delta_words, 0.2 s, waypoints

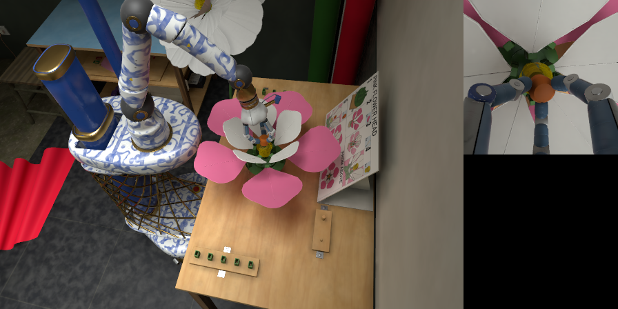R 5 969 730, 23 95 -19, -15 -16 -98, 27, tips 0 -21 146, 20 12 146, -18 11 146. Base. Camera 1933, -9 82 56, 99 11 0

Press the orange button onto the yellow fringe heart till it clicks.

R left 3 down 1 tipaway 1 close 14t500511495i483491492m516491492 B500500500
